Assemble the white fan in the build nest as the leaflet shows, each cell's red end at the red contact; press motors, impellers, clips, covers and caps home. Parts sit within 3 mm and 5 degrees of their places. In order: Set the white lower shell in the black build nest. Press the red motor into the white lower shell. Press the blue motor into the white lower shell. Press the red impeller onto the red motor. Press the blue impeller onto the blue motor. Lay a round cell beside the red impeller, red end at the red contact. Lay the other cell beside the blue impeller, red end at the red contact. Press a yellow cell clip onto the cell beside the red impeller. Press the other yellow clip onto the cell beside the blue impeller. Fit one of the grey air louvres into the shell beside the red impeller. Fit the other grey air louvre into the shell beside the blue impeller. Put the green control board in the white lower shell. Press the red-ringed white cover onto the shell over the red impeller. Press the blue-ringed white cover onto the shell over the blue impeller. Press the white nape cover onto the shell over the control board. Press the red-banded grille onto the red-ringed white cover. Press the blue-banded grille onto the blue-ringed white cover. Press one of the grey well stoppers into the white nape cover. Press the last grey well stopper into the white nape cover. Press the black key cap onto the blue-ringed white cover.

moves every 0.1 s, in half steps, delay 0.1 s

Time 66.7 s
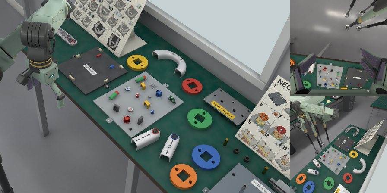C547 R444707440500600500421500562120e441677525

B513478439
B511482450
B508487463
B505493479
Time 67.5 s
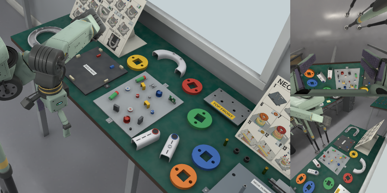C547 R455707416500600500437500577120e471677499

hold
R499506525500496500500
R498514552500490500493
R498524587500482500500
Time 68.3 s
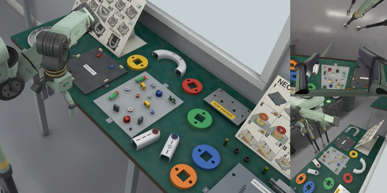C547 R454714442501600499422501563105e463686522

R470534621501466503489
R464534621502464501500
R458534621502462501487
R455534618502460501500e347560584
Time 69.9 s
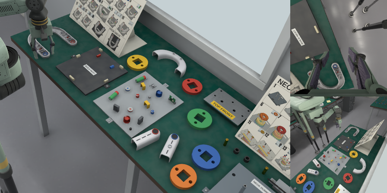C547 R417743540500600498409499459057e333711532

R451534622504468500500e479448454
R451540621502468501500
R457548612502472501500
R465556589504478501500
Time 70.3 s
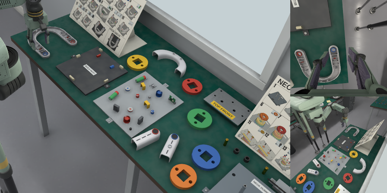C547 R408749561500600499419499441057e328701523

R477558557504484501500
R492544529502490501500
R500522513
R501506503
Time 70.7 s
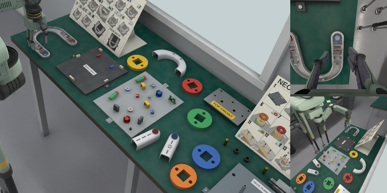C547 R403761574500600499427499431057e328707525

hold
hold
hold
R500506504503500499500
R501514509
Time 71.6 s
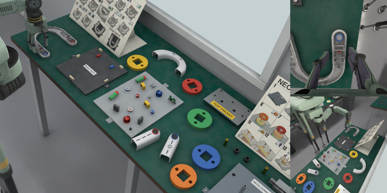C547 R403767576500600501428501431057e328709525

hold
R500502500500502500500
R500500500
hold
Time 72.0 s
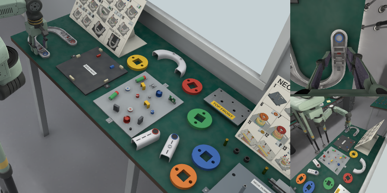C547 R403769575500600500427500431042e327711525

hold
hold
hold
R505476498500494500500
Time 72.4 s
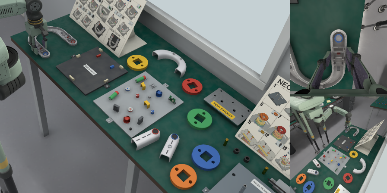C547 R403769575500600500427500431041e327711525

R517450494500486500500
R553442479500470500500
R590450463500456500500
R615470453500444500500
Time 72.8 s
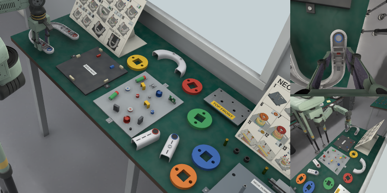C547 R410760572500600500439500421041e330706527

R624486448500436500500
R624498448500432500500
R626500446501428498500
R626500446501426498500e599488560
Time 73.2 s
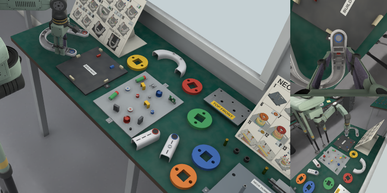C547 R436757562499600500481500402041e346696539

R624500448499428497500e605496556
R626500448499430497500e615508553
R626500448501432498500e623504543
R626504446503434499500e627496532
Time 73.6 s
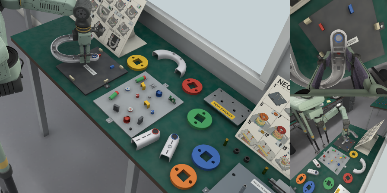C547 R462757551499600499532500405041e369693551

R619506450503442499500e623512526
R596516461501456498500e599524520
R571526471499470497500e571520511
R535522487501484498500
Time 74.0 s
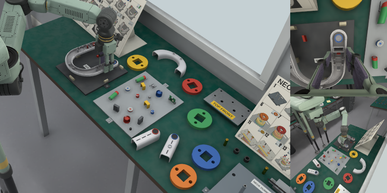C547 R485760541499600500564500423041e395696557

R512510496
hold
R499502502
hold
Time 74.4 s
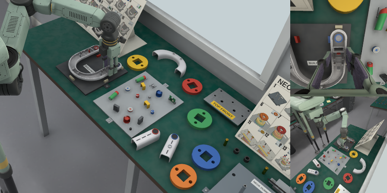C547 R488762540500600500568500427041e399696557

R500500500
hold
hold
R497500501
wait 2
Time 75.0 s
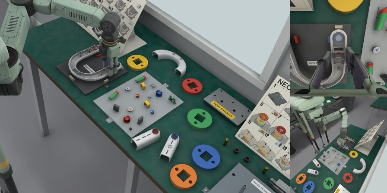C547 R488762540500600500568500427041e399697557

R500498500
hold
hold
R503504499
R503508497
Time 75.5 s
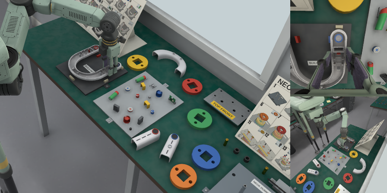C547 R488762540500600500568500427041e399696557

R503508499
R500508500
R500516500
R501524498
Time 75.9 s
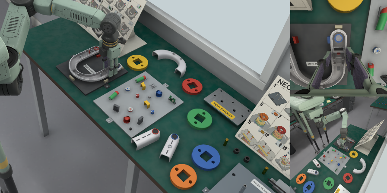C547 R488763540500600500568500427041e400697558

R501518498
hold
hold
R500500500500500500510
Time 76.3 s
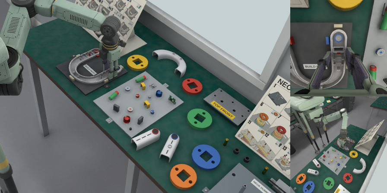C547 R488766540500600500568500427041e400699558

hold
hold
hold
hold
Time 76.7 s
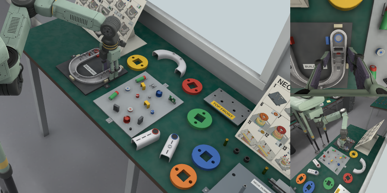C547 R488767540500600500568500427052e400699558

hold
R502476501500498500500
R508454495500496500491
R536452466500492500500
R567466435500486500481
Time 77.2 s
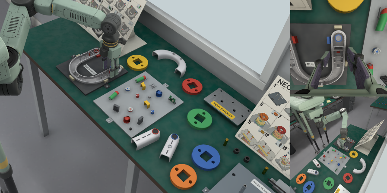C547 R489763540500600500569500427051e400696557

R586482417500482500500
R591494414500478500491
R591500414500478500500
R588504417500480500500
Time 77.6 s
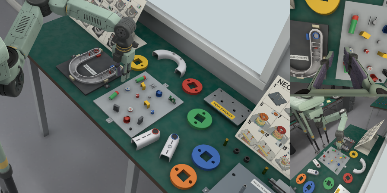C547 R505757524500600500577500437027e420692553

R572512433501484498500
R552520451501488498500
R528518476
R510510491
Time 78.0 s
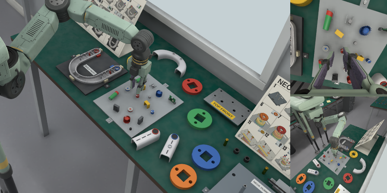C547 R519759511499600501584501446026e438692546

R500502500
hold
hold
hold
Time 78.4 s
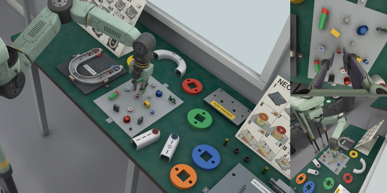C547 R522761508500600501585500447026e440693546

R500514500
R499528497498498499500
R499530497
R500520500500500500474
R500510500
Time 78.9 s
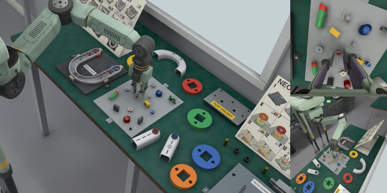C547 R521765508500600500585500448026e440695546

R500504500
R500500500500502500500
hold
R500500500
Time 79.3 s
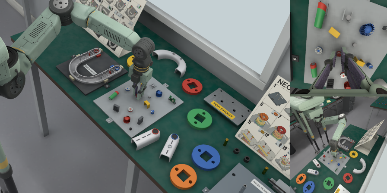C547 R521766508500600500585500448014e440695546

hold
hold
hold
R497478503500498500500
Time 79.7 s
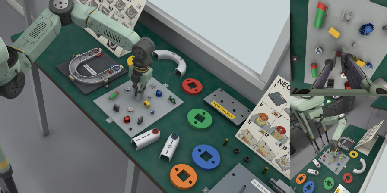C547 R521766508500600500585500447013e440695546

R491456514
R470446542500496500500e455486518
R446456572500492500500e429512538
R429472593500490500500e409522543
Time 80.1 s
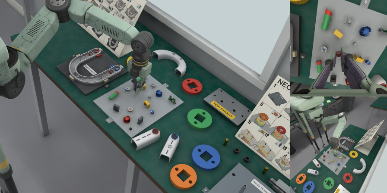C547 R520760510500600500585500448012e436692548

R427488599499490502500
R423496604499488502500
R424500602499488502500
R424502602502488501500
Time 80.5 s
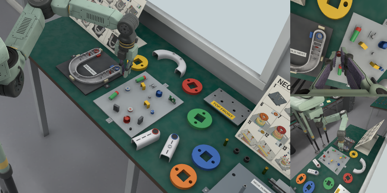C547 R504755532500600500589499455012e416695555

R425500600502488501500
R422500601502488501500
R422500601499488502500
R425504600499490502500
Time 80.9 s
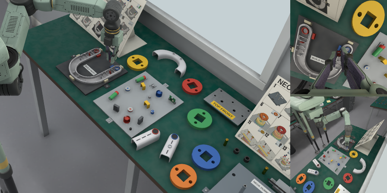C547 R487755553500600500593500463012e397696557

R431508596500492500500
R441518579502492501500
R458524555502494501500
R479522528e484518503
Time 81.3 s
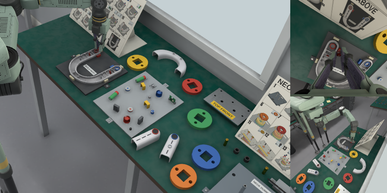C547 R474756571500600499595499469012e384699557

R494512511
hold
hold
hold
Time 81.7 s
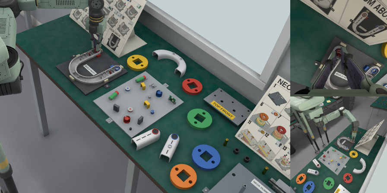C547 R470760577500600500596500471012e382701557

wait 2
R501502498
R500504496
R499514497499500502500
R500522500
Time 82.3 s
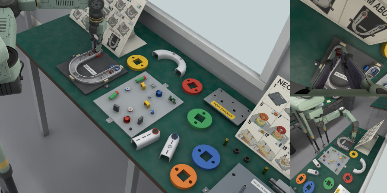C547 R470760576500600500596500470012e382701557

R500528500
R500528500
R500530500
R500528500
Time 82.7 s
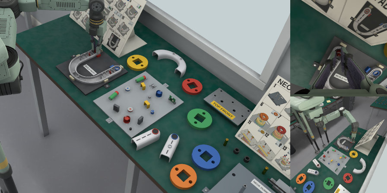C547 R470763576499600501596501471012e382702557

R500518500
R500508500
R500502500
R500496500
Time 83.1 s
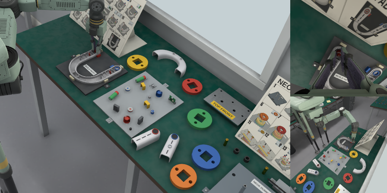C547 R470763576499600500596501471012e382702557

R500494500
hold
hold
hold
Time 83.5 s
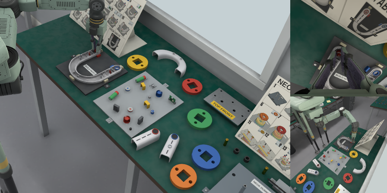C547 R470762576499600500596501471012e382702557

R500504500
R500506500500500500511
hold
R500502500
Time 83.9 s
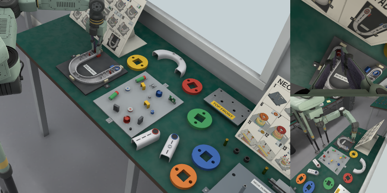C547 R470763576499600500596501471013e382702557

hold
hold
hold
R501476498
R506454489
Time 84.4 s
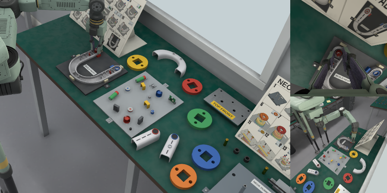C547 R470763576499600500596501471024e382702557

R530452458500496500500
R557466425500494500500
R573482405500494500500
R576492398500492500500
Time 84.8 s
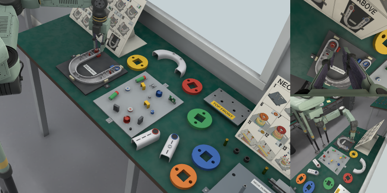C547 R476754568499600500596501473024e387697557

R576498398498492499500
R579500397498492499500
R576500398498490499500
R577500396501490498503
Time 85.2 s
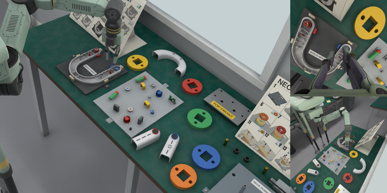C547 R492753547499600500598501478024e403693556

R575500400501490498500e590496482
R579500397498490499500
R578500399498490499500e598520477
R576500398501490498500e600524471
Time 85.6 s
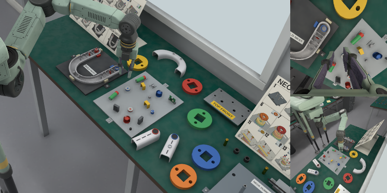C547 R509753525499600500599501486027e423691552

R577502394501492498500e603518459
R575502400501492498500
R576506398499492497500
R573514405498492499500
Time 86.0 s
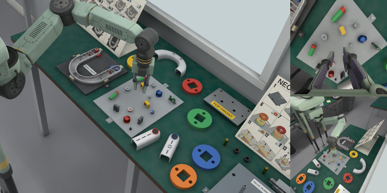C547 R523753506499600500600501491027e444695544

R557530425500494500500
R536540454
R516530478
R505514493
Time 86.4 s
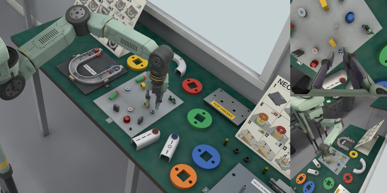C547 R537759487499600500600501496027e459697533

R500504500
hold
hold
hold
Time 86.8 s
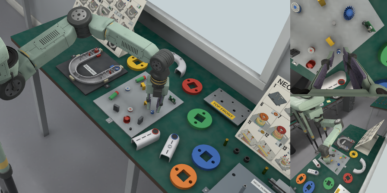C547 R538761486500600500600500496027e460698532

R498512499
R499526497
R501528498500502500500
R501520498500502500474
R500510500500500500500
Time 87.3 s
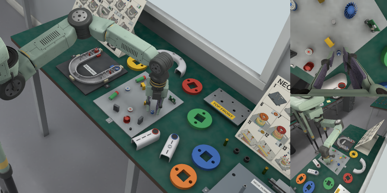C547 R537765486500600500600500496027e460700533

R500504500500498500500
hold
hold
R496476505
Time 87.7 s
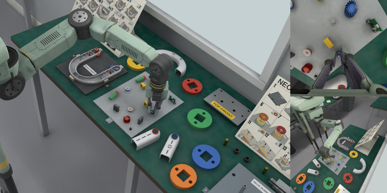C547 R538766486500600500600500496014e460700533

R488454515
R470448547
R450456578
R435472600
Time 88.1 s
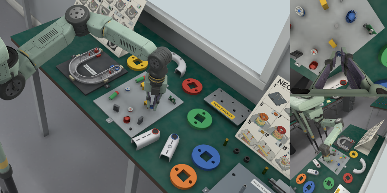C547 R535759490500600500600500496013e456697535

R428486608e406500564
R428498608
R429500610
R431502607
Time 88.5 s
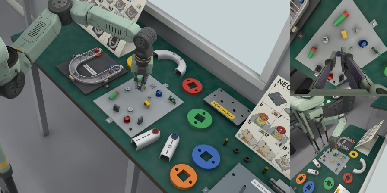C547 R520755512500600500600500496013e437695548

R428502610
R429504606500500500500
R432506603
R446516582
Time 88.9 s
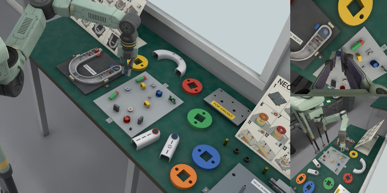C547 R505755534500600500600500496013e417696555

R461526558
R481522529
R493512512
hold
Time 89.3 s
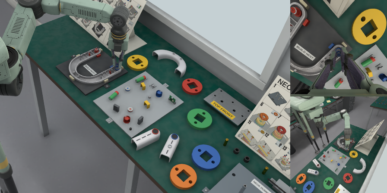C547 R497759547500600500600500496013e407699558

hold
R501500498
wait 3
R500502500
R500506500
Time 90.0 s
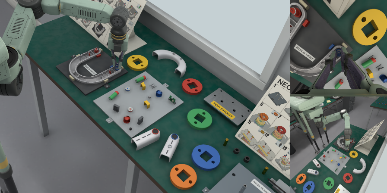C547 R497760548500600500600500496013e407699558

R500516500
R500524500
R500528500
R500528500
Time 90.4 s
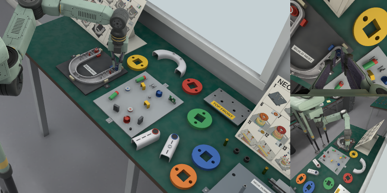C547 R497762548500600500600500496013e407700558

R500528500
R500526500
R500518500
R500508500
